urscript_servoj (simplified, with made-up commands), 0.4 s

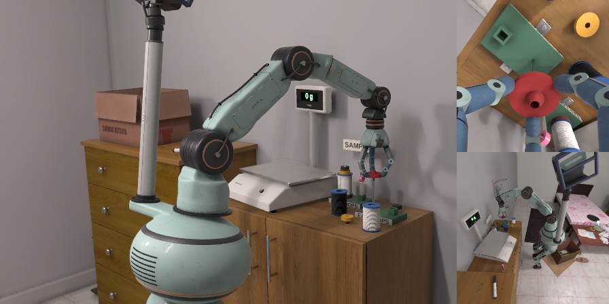R joints 13 39 70 2 63 -118, 578 -137 955, -1 0 -100, -25 97 0, 49, tips 0 -30 146, 29 17 146, -29 17 146. Torso joints 263. Base. Camera -1002 -1201 1405, 65 74 -19, 75 -67 -4
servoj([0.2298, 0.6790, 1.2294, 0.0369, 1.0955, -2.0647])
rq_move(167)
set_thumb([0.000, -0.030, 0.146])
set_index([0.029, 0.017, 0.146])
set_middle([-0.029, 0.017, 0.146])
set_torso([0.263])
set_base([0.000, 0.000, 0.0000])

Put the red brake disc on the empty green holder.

servoj([0.2315, 0.6872, 1.2332, 0.0417, 1.0852, -2.0692])
rq_move(194)
set_thumb([0.000, -0.018, 0.142])
set_index([0.012, 0.007, 0.140])
set_middle([-0.012, 0.007, 0.140])
